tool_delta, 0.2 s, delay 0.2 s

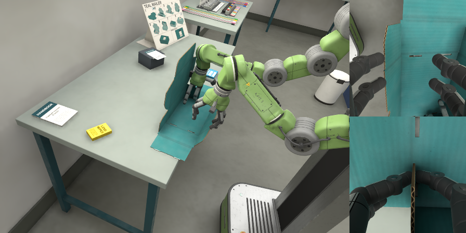R 191 688 991, -4 99 10, -38 8 -92, 0, tips 19 1 140, 18 15 144, -18 76 146, -18 -38 146. L 199 584 686, -16 98 11, -91 -19 37, 59, tips 18 38 146, 18 -37 146, -18 -37 146, -18 38 147. Base. Camera 1506, 9 65 76, 99 -13 0

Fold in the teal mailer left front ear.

R507502520507503499500t500510494i500485495m500489505r500499500 L546472498498499499501t500500500i500500500m500499500r500500500 B500500500
